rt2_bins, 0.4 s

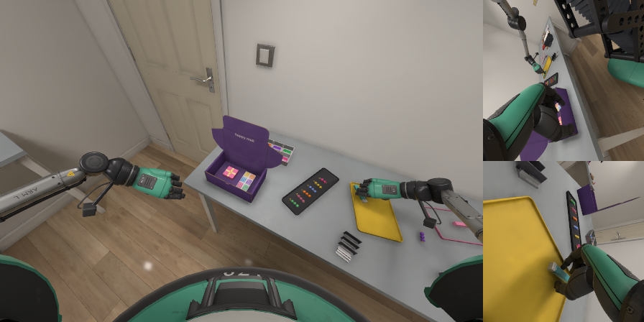R 434 -526 21, 46 -6 -89, 13 99 0, 15, tips 15 26 124, 15 68 125, 6 44 75, -10 40 67, -22 39 60. L 357 222 167, 40 -16 -90, 34 94 -2, 26, tips 15 -18 125, 15 -76 125, 6 -43 74, -10 -40 66, -21 -39 60. Base. Head 0 48. Camera 86 0 639, 66 0 -76, 0 -100 0

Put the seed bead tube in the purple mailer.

0 128 127 126 128 128 128 215 129 129 128 128 127 128 128 128 128 128 128 128 128 128 128 128 128 128 128 128 128 184 128 128 128 128 128 128 128 128 128 128 128 128 128 128 128 128 128 128 128 128
